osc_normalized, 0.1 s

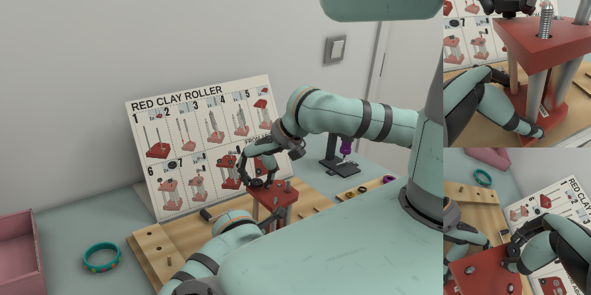R 460 -171 161, -1 -1 -100, 84 54 -1, 31, tips 13 18 104, 18 60 106, 3 61 106. L 435 -176 36, -2 -68 -74, -100 0 2, 77, tips 14 7 104, 19 -81 107, 5 -84 106. Base. Camera -91 240 614, 76 -45 -48, -51 -86 0

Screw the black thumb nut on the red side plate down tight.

[-0.001, 0.003, 0.003, 0.010, -0.008, 0.324, 0.34, 0.000, 0.019, 0.000, 0.000, -0.044, -0.006, 0.000, -0.034, -0.006, 0.000, 0.000, 0.000, 0.000, 0.000, 0.000, -0.54, 0.000, 0.000, 0.000, 0.000, 0.000, 0.000, 0.000, 0.000, 0.000, 0.000, 0.000, 0.000]
